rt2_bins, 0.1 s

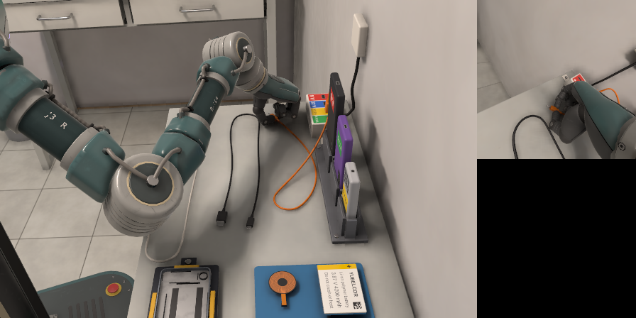R 576 -97 -5, 0 0 -100, 99 14 0, 0, tips 18 36 105, 21 55 107, 6 44 70, -10 40 62, -21 40 56. Base. Camera 253 -896 597, 22 75 -63, 94 -33 -6

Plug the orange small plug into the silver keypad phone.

0 128 128 129 128 128 128 254 128 128 128 128 128 128 128 128 127 128 128 127 128 128 127 128 128 128
